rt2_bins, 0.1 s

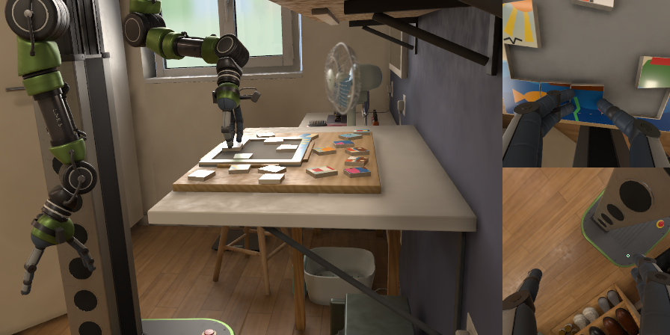R -105 -266 677, -8 11 -99, 67 74 3, 126, tips 0 -75 146, 12 74 147, -12 74 147. L 278 33 916, 2 7 -100, -16 -98 -7, 33, tips 0 24 145, 12 -25 147, -12 -25 147. Base. Camera 422 -1253 1166, -7 97 -25, 100 6 -5

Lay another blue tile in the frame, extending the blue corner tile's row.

0 128 128 128 128 128 128 0 128 128 128 128 128 128 128 128 128 128 128 128 128 128 128 220 128 128 128 128 128 128 128 128 128 128 128 128
